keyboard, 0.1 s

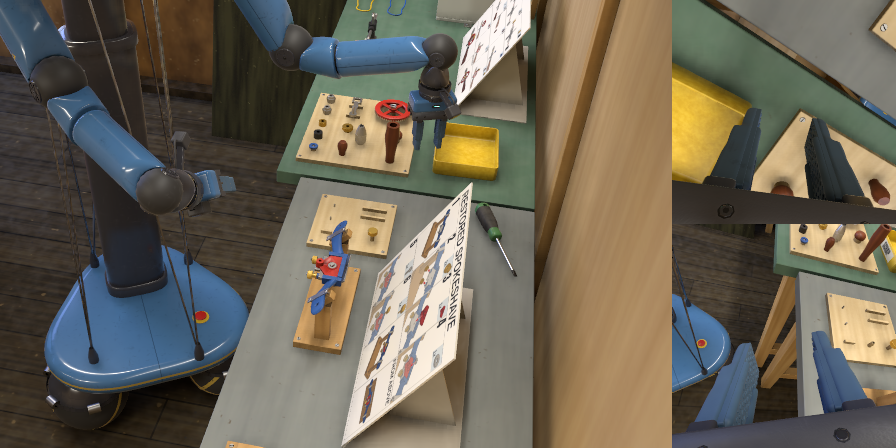R -184 961 1218, 30 56 77, 91 -41 -6, 46. L 248 1041 1515, 0 100 -1, -98 0 -19, 38. Base. Camera 1157, 3 65 76, 100 -4 0

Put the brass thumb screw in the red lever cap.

L> a12 f4 s22 e4 x3
